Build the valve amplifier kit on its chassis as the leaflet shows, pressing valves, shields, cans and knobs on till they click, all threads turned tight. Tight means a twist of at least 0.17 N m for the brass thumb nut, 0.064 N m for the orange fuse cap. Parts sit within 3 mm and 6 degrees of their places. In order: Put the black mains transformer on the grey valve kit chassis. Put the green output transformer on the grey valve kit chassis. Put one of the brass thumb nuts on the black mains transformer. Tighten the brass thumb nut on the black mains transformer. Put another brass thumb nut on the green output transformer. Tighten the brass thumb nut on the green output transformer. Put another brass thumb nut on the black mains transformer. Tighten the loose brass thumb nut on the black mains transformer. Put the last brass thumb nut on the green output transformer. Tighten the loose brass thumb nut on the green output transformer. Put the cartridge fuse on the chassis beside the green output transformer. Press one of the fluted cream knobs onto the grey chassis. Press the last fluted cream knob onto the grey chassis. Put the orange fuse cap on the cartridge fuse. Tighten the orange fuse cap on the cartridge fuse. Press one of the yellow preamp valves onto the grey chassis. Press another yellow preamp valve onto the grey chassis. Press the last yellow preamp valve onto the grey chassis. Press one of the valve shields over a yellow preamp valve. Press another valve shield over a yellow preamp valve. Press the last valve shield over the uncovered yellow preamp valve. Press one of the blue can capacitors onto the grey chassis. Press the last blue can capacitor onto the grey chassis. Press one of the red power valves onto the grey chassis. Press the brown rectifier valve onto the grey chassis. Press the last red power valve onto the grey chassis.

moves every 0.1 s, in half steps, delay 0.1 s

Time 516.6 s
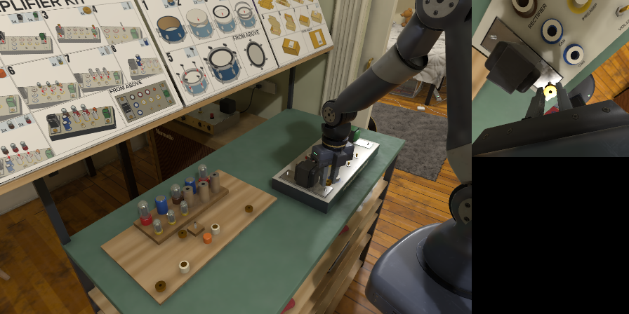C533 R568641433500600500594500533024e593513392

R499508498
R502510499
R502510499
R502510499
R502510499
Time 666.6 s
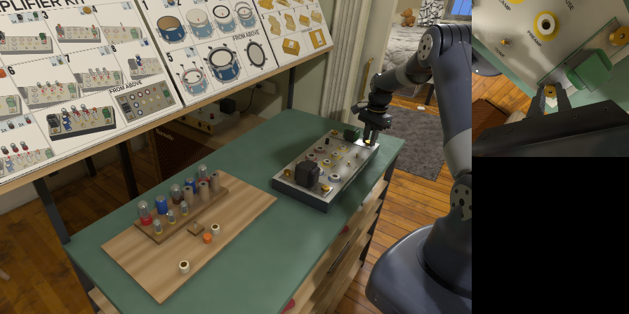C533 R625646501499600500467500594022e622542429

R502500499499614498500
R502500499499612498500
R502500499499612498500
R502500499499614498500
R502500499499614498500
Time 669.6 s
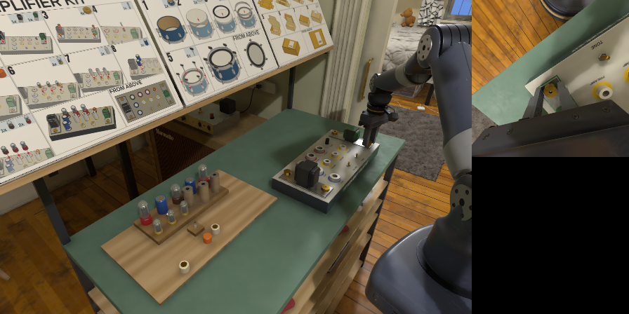C533 R625646501500600500422500438030e622542430

R502498499500388500500
R499498498498388501500
R500498497498388501500
R500498497501396502500
R502500499501434502500
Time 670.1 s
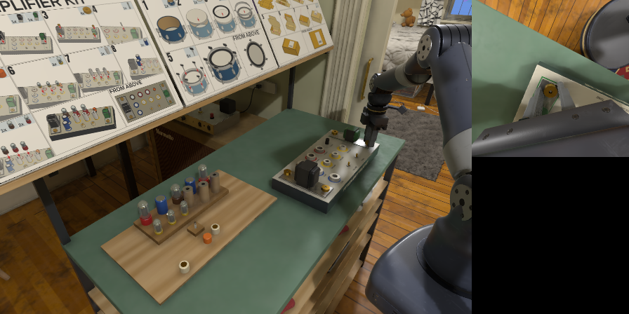C533 R625646501500600499514499401030e621542430

R502498499500478500500
R499498498500496500500
R499498498
hold
R502498499500508500482
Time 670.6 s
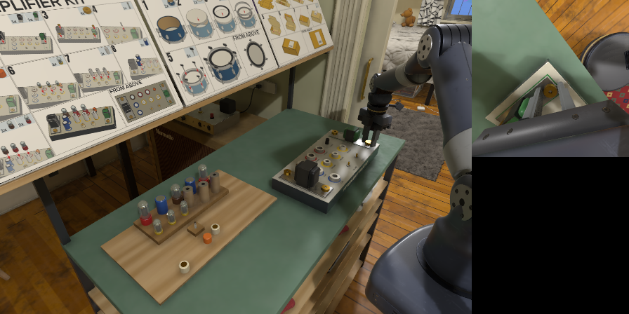C533 R625646501500600500543500410030e621542430

R500498497500544500500
R500500497502584499500
R500500497500604497500
R500500497499606498500
R499500498500606500500
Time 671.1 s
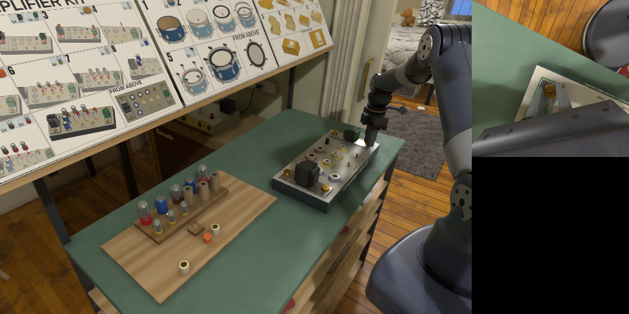C533 R626646501500600500492500400023e621542430

R500500500500608500500
R500500500500608500500
R500500500502606499500
R500500500502606499500
R500500500500606500500
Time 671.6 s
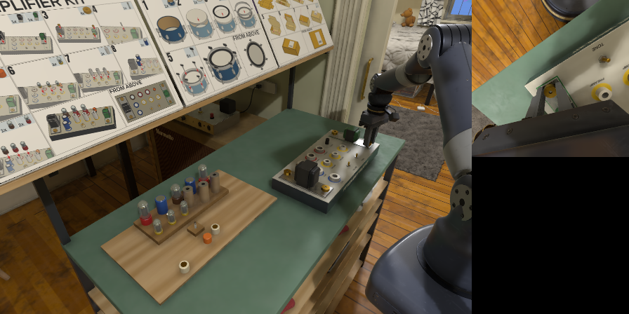C533 R625646501500600500412500453023e622542430

R502500499500606500500
R502500499499606498500
R502500499499606498500
R502500499500602497500
R502500499500574497500
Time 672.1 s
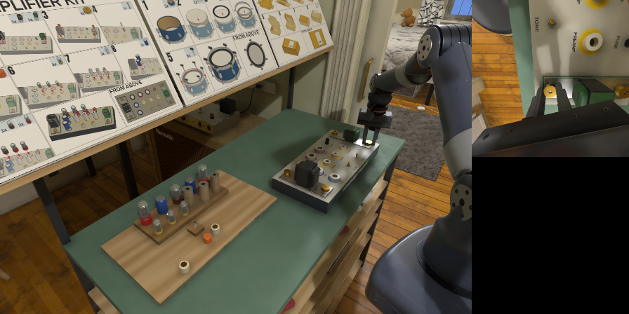C533 R625646501499600499412500548022e622542430

R502500499500548497500
R502500499502536499500
R502500499502532499500
R502500499499532498500
R502500499499532498500
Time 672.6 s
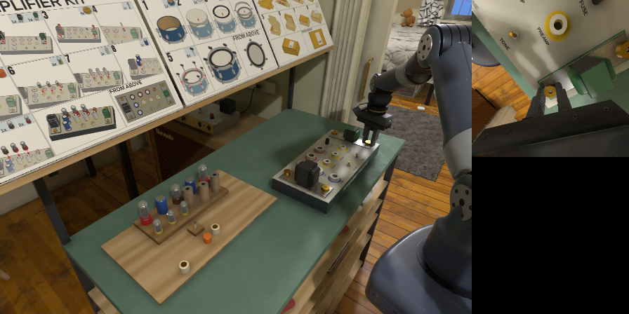C533 R625646501500600500446500584022e622542430

R502500499500532500500
R502500499502534499500
R502500499502534499500
R502500499500532500500
R502500499500524500500
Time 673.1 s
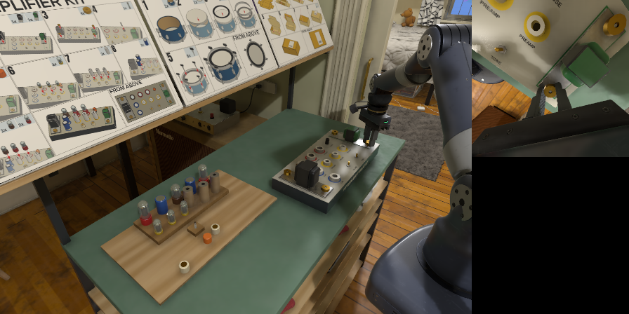C533 R625646501500600500473500596022e622542430

R502500499500516500500
R502500499499514498500
R502500499499514498500
R502498499500512500500
R502498499500498500500
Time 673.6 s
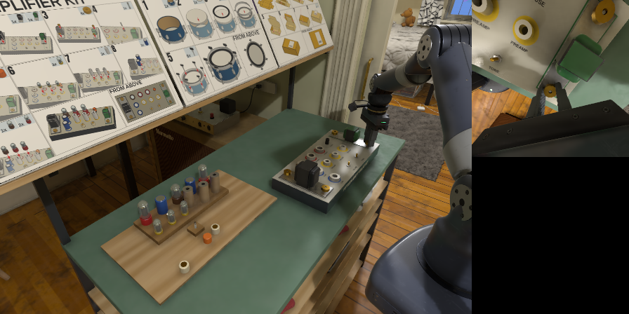C533 R625646501500600500488500599022e622542430

hold
hold
hold
hold
R500498497500500500511
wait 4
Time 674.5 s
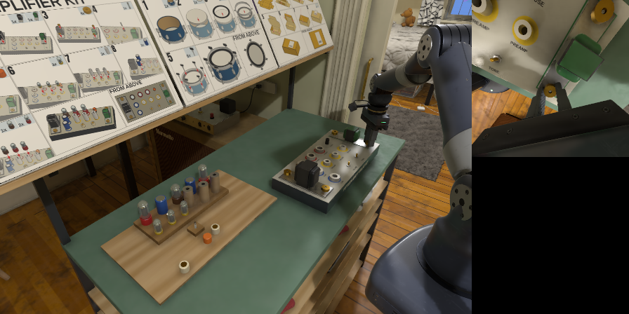C533 R625646501500600500488500599022e622542430

hold
R500498500
hold
hold
R500488497
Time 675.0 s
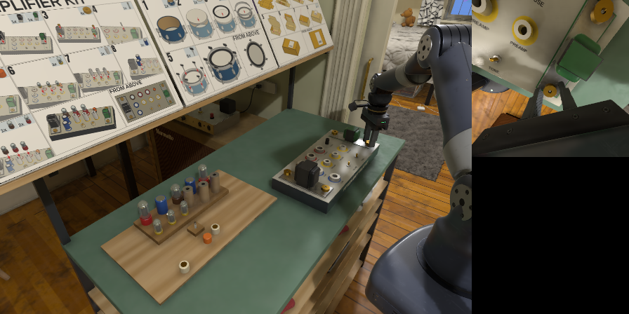C533 R625646501500600499488500599033e622542430

R500476497
R499456496
R495440494502498499500
R481418480
R462402461500496500500
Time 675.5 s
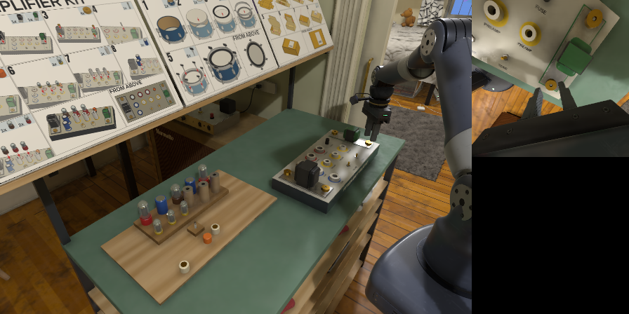C533 R625638500500600500488500599033e621538427

R440410441500492500500
R422430425500490500500
R407454413499490498500
R403474412499490498500
R397490411499488498500
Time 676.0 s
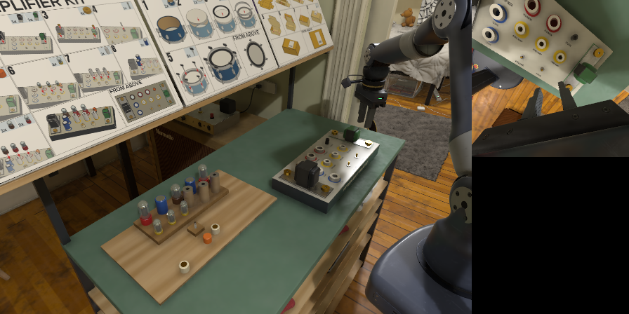C533 R608618484501600501481500598033e613520409

R396500412500488500500
R394508414500490500500
R394512417500490500500
R395518421498490501500
R393520422498488501500
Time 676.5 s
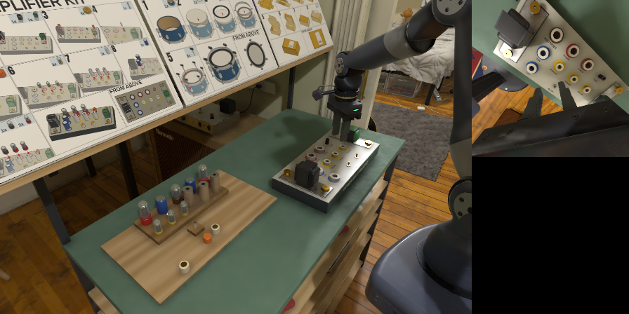C533 R579618461502600501471500596033e602512395

R392524423500488500500
R390526428500490500500
R387528430498490501500
R387528433498490501500
R387528436500490503500
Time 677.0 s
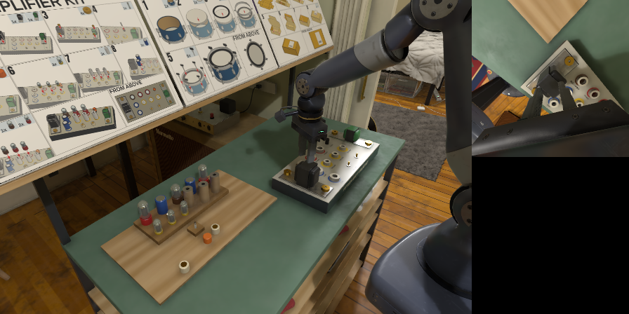C533 R549625441502600501461500592033e589513389

R384530435500490503500
R385530440498490501500
R383532441498490501500
R382534442500490503500
R381534445500488503500
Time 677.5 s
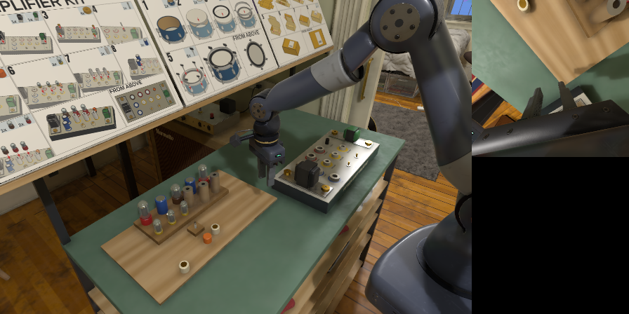C533 R517633424502600501453500588033e570521386

R383532447500488503500
R381534448500490503500
R387534451500492503500
R392532455498492501500
R410526463498492501500
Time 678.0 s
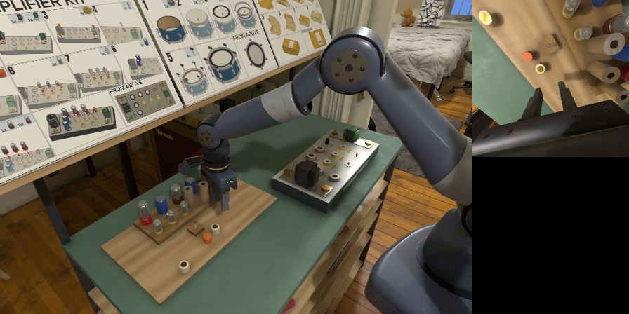C533 R485642410501600501445500583033e550537382

R435518476500494503500
R467508488
hold
hold
hold
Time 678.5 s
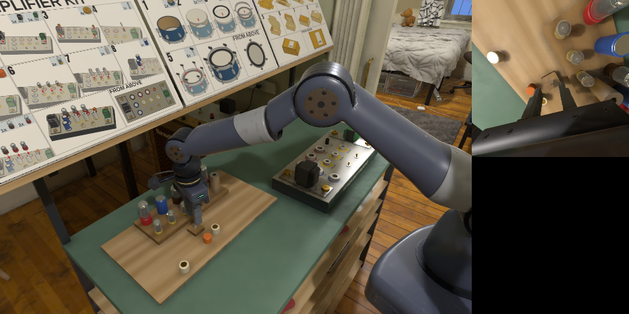C533 R470647404501600500441500581033e541549379

hold
hold
hold
R504498502
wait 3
R500506500500500500489
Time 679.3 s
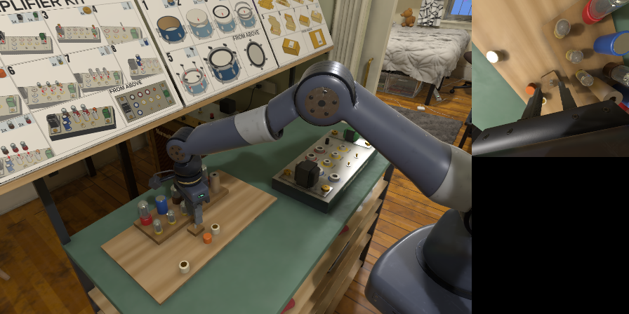C533 R470647404500600500441500581033e541549380

R500516503
R500526503
R501528502
R502518499
hold
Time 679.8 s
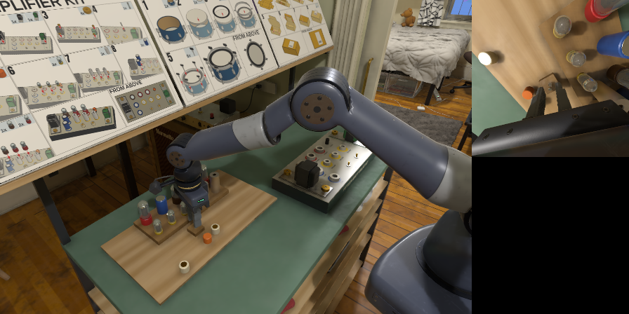C533 R470653405500600500441500581022e539553380

hold
hold
R503498500500500500478
hold
hold
hold
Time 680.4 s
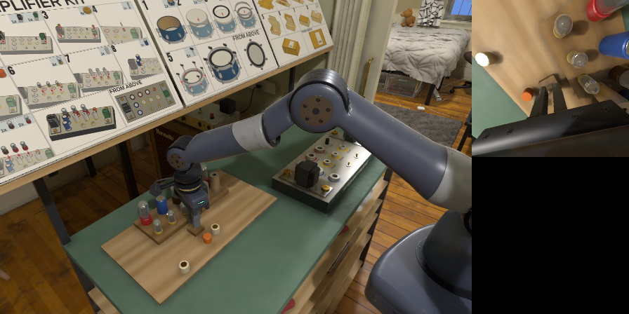C533 R470653405500600500441500581008e539553380

hold
hold
R503492500
R503480500
R503468500
R502462499
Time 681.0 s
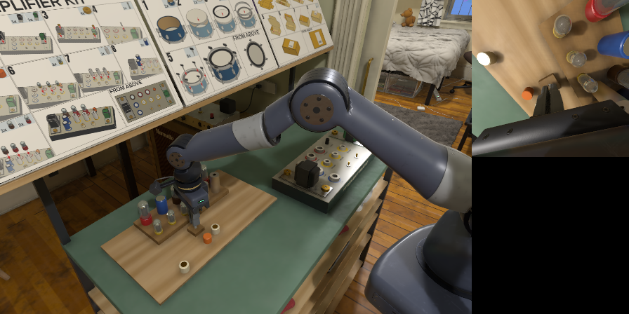C533 R470651405501600500441500581005e540552380

R502470499
R503484497
hold
R503498500
hold
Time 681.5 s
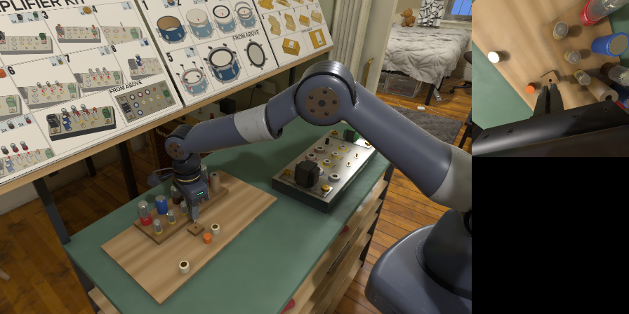C533 R470645404501600500441500581005e541549380

R509490508
R524476519
R549468540
R575468562
R592472577
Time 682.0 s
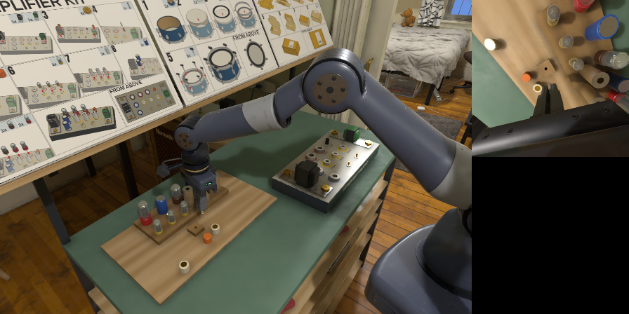C533 R477641411500600500441500581005e545544382

R599476584498500501500
R604480588
R606484589
R606486589
R604486588
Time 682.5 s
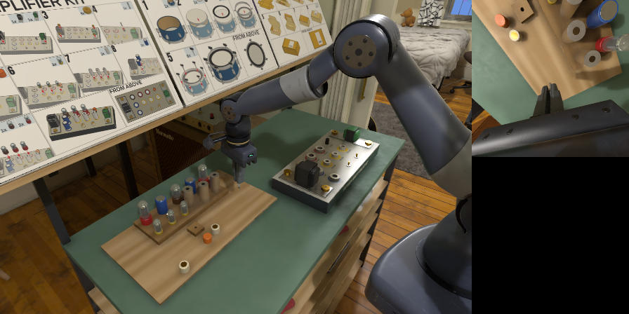C533 R504636434499600499441500581005e561532392

R606486589
R604488588
R603488586
R604490588
R603490589
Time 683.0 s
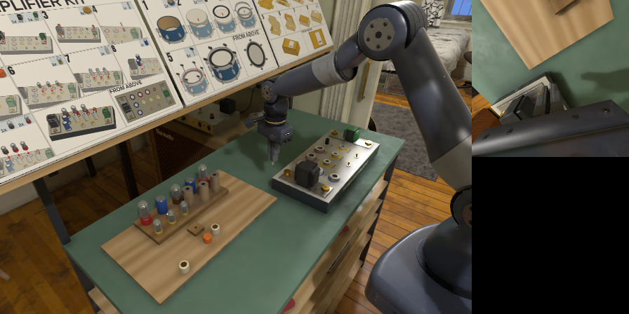C533 R534633460500600500441500581005e578528404

R604492590
R606492589
R604492588500500500500
R601494587
R603496589
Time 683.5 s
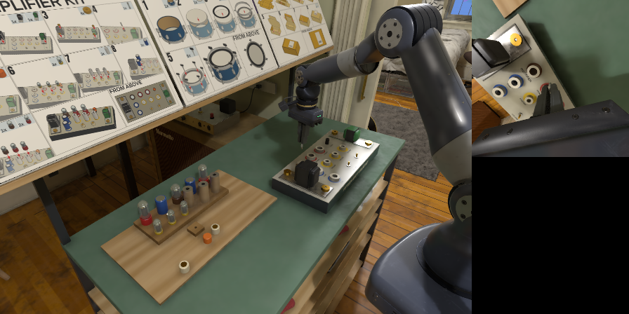C533 R560631482499600499441500581005e589530414

R600498586
R596502581
R583510569
R561516551
R534516529
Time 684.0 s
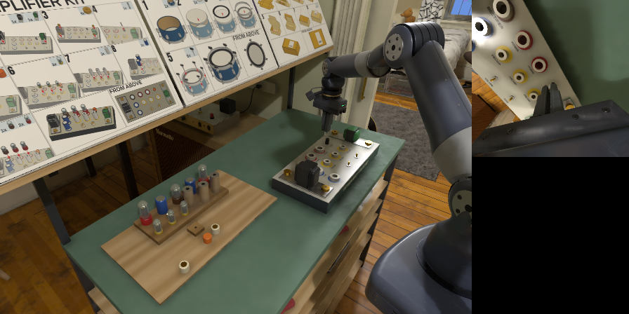C533 R585632504500600499441500581005e601540427

R513510510
R503504500
hold
hold
hold
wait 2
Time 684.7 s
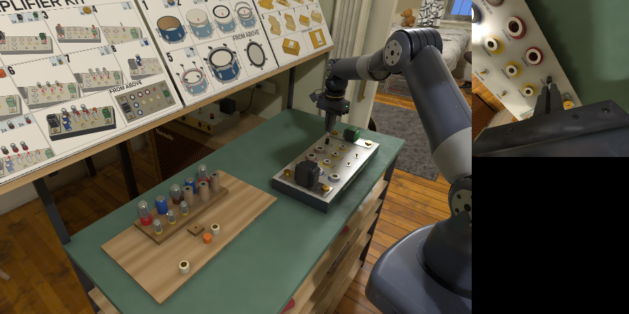C533 R587635506500600500441500581005e602544429

R499498496
hold
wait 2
R502500496
R503502495
R503504495
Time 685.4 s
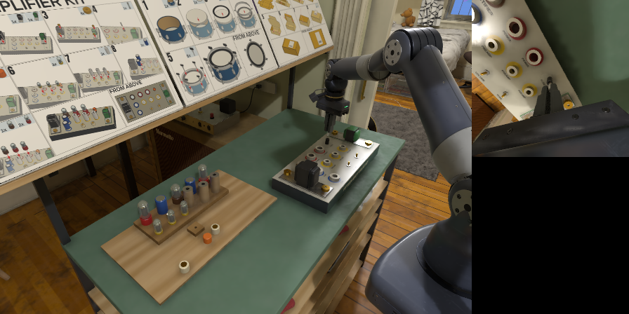C533 R587635506500600500441500581005e602544429

R502508496
R500510497
R499510498
R502498499
hold
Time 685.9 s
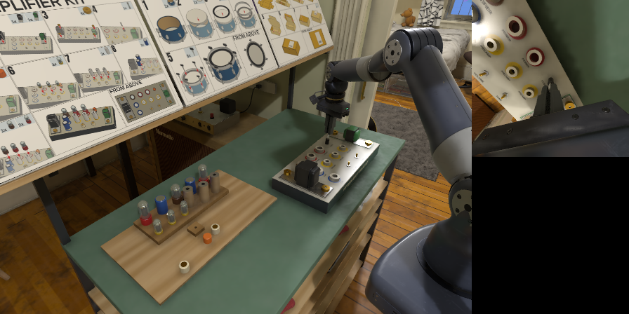C533 R587636505500600500441500581005e602544429

hold
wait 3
R499498498
R497498500
R498496501
R499498498
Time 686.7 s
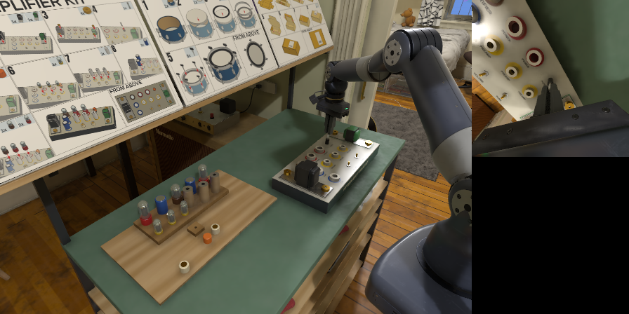C533 R587636506500600500441500581005e602544430

hold
R502500496
hold
R505500496
R504500499
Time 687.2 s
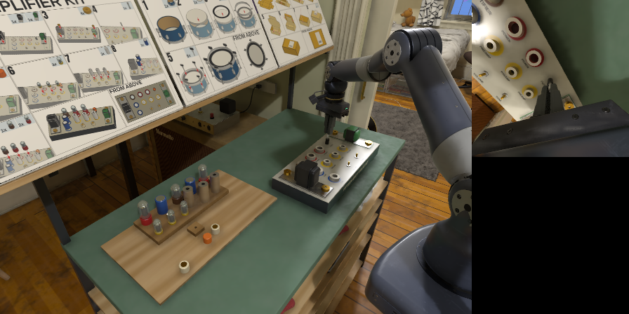C533 R587636505500600500441500581005e602544429

R501500502
R498498501
R497498497
hold
R499498496
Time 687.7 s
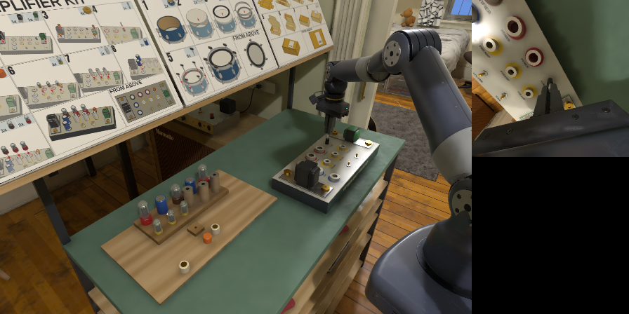C533 R587637506500600500441500581005e602544430

hold
R502500496
R503500497
R503498500
R501498502
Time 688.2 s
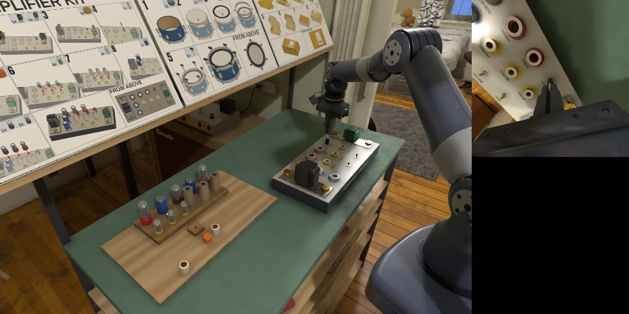C533 R587637505500600500441500581005e602544429

R500502500
R500504497
R500506497
R500508497
R500510497
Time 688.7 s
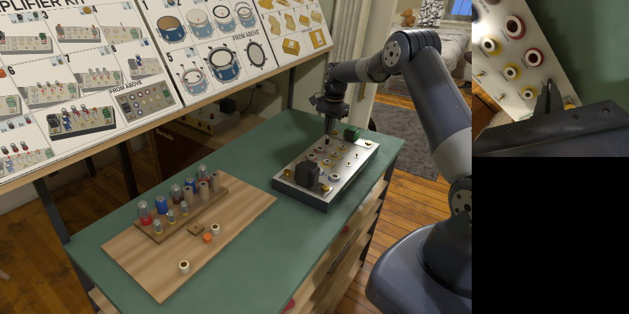C533 R587638506500600500441500581005e602545430

R500510497
R500510497
R500510497
R502510499
R502510499
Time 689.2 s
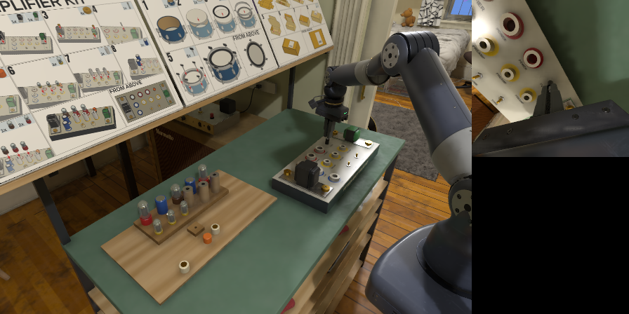C533 R587641506500600500441500581005e602546431

R502510499
R502498499
hold
hold
R500498497
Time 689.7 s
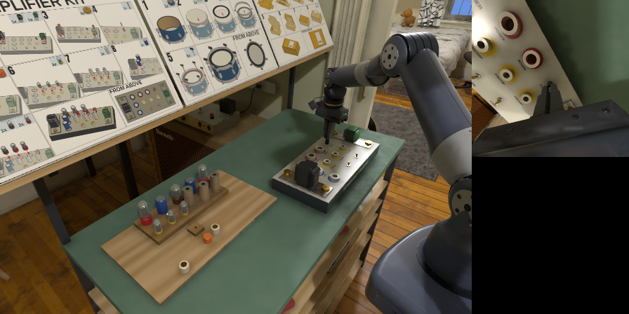C533 R587642506500600500441500581005e602546431

hold
hold
R502498499500500500532
hold
hold
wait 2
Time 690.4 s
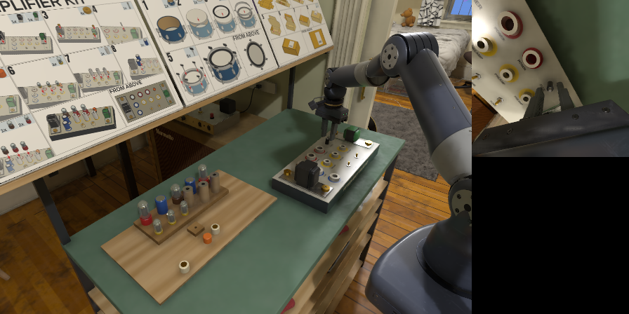C533 R587642506500600500441500581033e602546431

hold
R499496498
R499486498
R496476493
R481478477500500503500
R456484456
